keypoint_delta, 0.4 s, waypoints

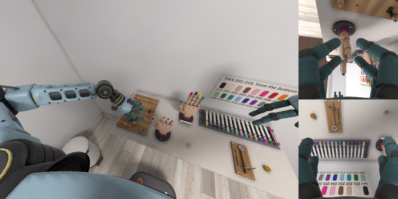R 430 300 160, 0 100 0, -94 0 33, 112, tips 19 -66 131, 19 66 131, -19 66 131, -19 -66 131. L -50 455 290, 60 80 -6, 12 -1 99, 24, tips 19 20 131, 19 -20 131, -19 -20 131, -19 20 131. Base. Camera 617, 0 75 66, 100 0 0

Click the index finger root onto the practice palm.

R500500500 L383587499509478550538476542t500500500i500500500m500500500r500500500 B500500500
